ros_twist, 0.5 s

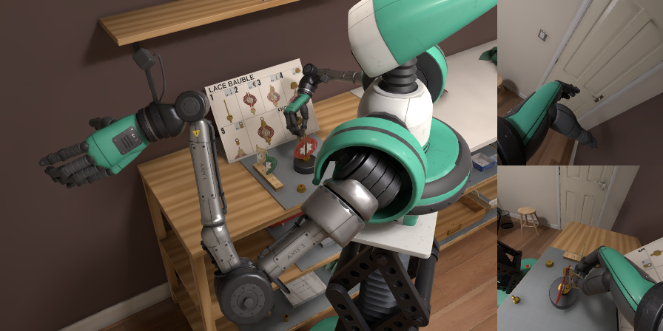R 356 -458 943, -32 36 -88, 64 76 8, 0, tips 15 40 123, 24 52 125, 6 52 124, -10 43 56, -22 42 51. L 479 411 1441, 95 -9 -31, -6 -99 10, 96, tips 15 12 123, 21 -106 124, 4 -106 125, -13 -107 122, -28 -104 102. Base. Camera -84 892 1875, 35 -72 -60, -92 -39 -6

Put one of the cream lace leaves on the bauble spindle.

right_twist: {linear: {x: -0.012, y: 0.003, z: -0.003}, angular: {x: 0.04, y: 0.01, z: 0.00}}
right_gripper: {position: 0.000}
right_thumb: {thumb_x: 0.000, thumb_y: 0.000, thumb_z: 0.000}
right_index: {index_x: 0.000, index_y: 0.000, index_z: 0.000}
right_middle: {middle_x: 0.000, middle_y: 0.000, middle_z: 0.000}
right_ring: {ring_x: 0.000, ring_y: 0.000, ring_z: 0.000}
right_little: {little_x: 0.000, little_y: 0.000, little_z: 0.000}
left_twist: {linear: {x: 0.000, y: 0.000, z: 0.000}, angular: {x: 0.00, y: 0.00, z: 0.00}}
left_gripper: {position: 0.096}
left_thumb: {thumb_x: 0.000, thumb_y: 0.000, thumb_z: 0.000}
left_index: {index_x: 0.000, index_y: 0.000, index_z: 0.000}
left_middle: {middle_x: 0.000, middle_y: 0.000, middle_z: 0.000}
left_ring: {ring_x: 0.000, ring_y: 0.000, ring_z: 0.000}
left_little: {little_x: 0.000, little_y: 0.000, little_z: 0.000}
cmd_vel: {linear: {x: 0.000, y: 0.000}, angular: {z: 0.000}}
